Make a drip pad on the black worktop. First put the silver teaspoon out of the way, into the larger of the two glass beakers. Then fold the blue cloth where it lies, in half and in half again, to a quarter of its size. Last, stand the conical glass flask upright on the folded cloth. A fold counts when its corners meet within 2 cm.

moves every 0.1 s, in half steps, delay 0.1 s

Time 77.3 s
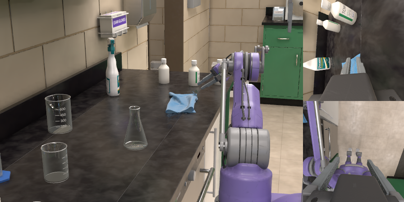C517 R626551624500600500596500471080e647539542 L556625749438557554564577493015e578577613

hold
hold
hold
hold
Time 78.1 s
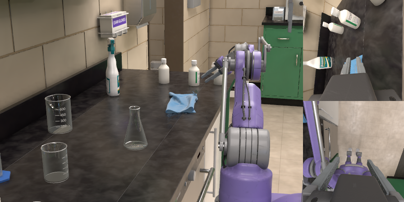C517 R626551624500600500596500471080e647539542 L556622750441559555571571500013e577576613

L470516504523480455495
L465516504522476452500
L466516506520474452500
L467516504518474450500
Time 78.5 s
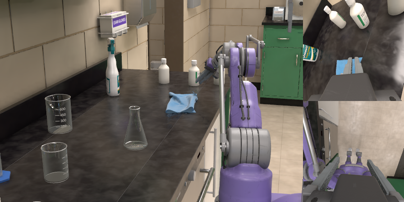C517 R626551624500600500596500471080e647539542 L549625751454569556588541523007e571573612

L467516504517474452493
L469518503515472453500
L473524504513474456500
L476540504507484473500
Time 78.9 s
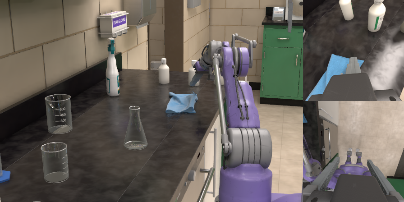C517 R626551624500600500596500471080e647539542 L543629751466575557590508543000e566573612

L480554500501494490500
L506542500
L530522501
L535514501
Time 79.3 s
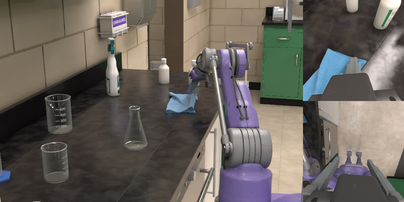C517 R626551624500600500596500471080e647539542 L543638752470577557588500547000e565575613

L525512503
L513506501
L506506500
L506506497500504500500
